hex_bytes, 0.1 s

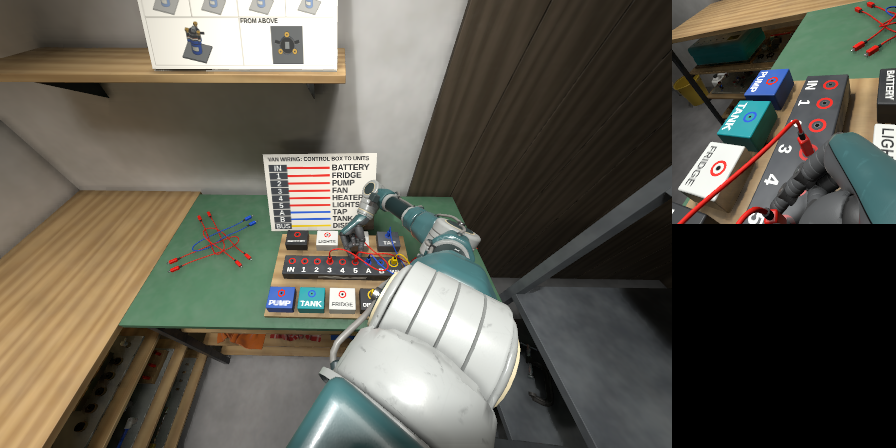R 62 632 406, 16 62 -77, -98 16 -8, 0, tips 12 35 124, 17 55 125, 7 45 63, -10 44 56, -22 42 51. Base. Head -54 49. Camera 1521, 0 76 65, 100 0 0

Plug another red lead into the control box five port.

7F280080B7F77FF7F5FFF800800800800800800800800800800800800800800800800800800800800
